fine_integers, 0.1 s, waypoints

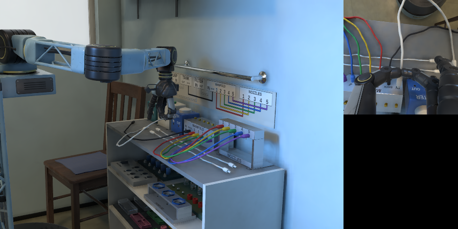R 621 -217 101, 0 0 -100, 3 100 0, 0, tips 0 -9 157, 30 95 177, 0 8 159, -30 94 177. Camera -270 -1702 491, 52 83 -21, 85 -53 0
62084,-21662,10071,-458,-31368,-29,0,0,-913,15733,3034,9460,17660,0,820,15938,-3034,9427,17652

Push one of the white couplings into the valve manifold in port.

63544,-21780,7571,-111,-31463,-26,0,0,852,14452,3034,9384,17662,0,-1987,13845,-3034,9327,17702
